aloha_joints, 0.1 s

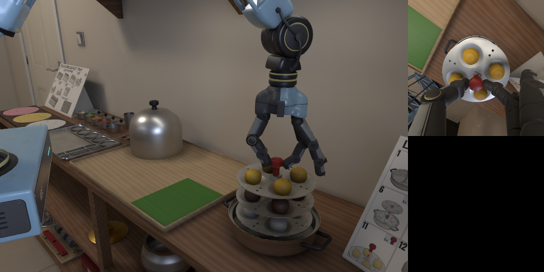R joints -4 29 -7 110 5 41 29, 671 -16 1022, -1 0 -100, 82 -57 0, 24, tips 0 -25 176, 30 105 173, 0 23 177, -30 95 176. Torso joints 566. Camera 260 -597 1328, 34 88 -34, 93 -37 -1
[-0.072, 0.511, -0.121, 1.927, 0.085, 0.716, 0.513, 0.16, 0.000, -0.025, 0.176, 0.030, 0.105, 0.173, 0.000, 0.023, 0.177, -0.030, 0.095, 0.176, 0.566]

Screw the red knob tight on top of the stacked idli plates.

[-0.169, 0.518, -0.237, 1.931, 0.169, 0.714, 0.899, 0.06, 0.000, -0.012, 0.172, 0.030, 0.108, 0.170, 0.000, 0.004, 0.170, -0.030, 0.094, 0.176, 0.566]
